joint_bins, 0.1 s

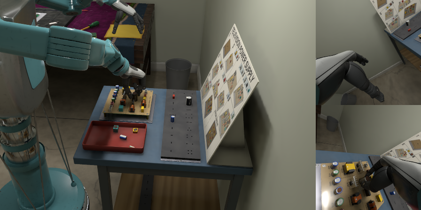R joints 101 32 -119 113 42 -48 77, 483 -76 52, 0 0 -100, 88 47 0, 7, tips 15 31 124, 15 63 125, 6 44 72. L joints 47 51 -30 128 45 -97 47, 470 261 170, 0 0 -100, -100 0 0, 96, tips 15 12 123, 21 -106 124, 4 -106 125. Torso joints 317. Base. Camera 455 -1037 654, 10 82 -56, 99 -11 2

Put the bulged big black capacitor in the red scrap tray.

129 128 128 128 129 128 128 0 128 128 128 128 128 128 128 128 127 128 128 128 128 128 128 128 255 128 128 128 128 128 128 128 128 128 128 128 128 128
